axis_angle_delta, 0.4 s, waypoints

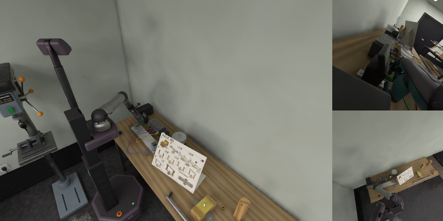R 533 243 29, 18 -26 -95, -1 -96 26, 11, tips 17 28 105, 17 65 108, 7 44 66, -10 41 57, -22 40 52. Base. Camera -173 -1129 1229, 50 65 -57, 78 -62 -3

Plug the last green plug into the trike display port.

position: -0.1 0.1 0.6; rotation: 0.23 -0.97 0.05 0.1; gripper: 1.3; thumb: 0.0 -0.2 0.0; index: -0.1 0.1 0.0; middle: 0.0 -0.1 0.7; ring: 0.0 -0.1 0.6; little: 0.1 -0.1 0.5
base: 0.0 0.0 0.0
